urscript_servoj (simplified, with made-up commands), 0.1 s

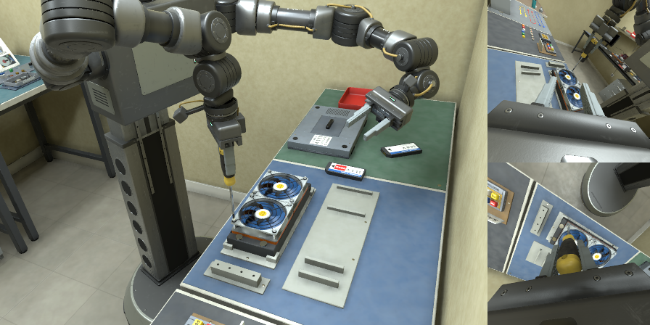R joints 117 16 -112 118 -65 17 129, 445 -112 229, 0 0 -100, -89 46 0, 33. L joints 83 36 -91 58 -60 70 -139, 594 191 236, -24 -93 -27, -95 16 28, 46. Torso joints 755. Base. Camera 1023 -608 717, -61 58 -54, 72 69 -7
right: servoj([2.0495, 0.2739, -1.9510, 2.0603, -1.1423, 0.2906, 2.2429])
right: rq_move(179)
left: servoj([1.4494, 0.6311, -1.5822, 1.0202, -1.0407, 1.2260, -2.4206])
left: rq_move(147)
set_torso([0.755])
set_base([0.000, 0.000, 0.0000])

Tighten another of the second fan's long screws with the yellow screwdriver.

right: servoj([2.0691, 0.2647, -1.9819, 2.0633, -1.1133, 0.2915, 1.6984])
right: rq_move(254)
set_base([0.000, 0.000, 0.0001])
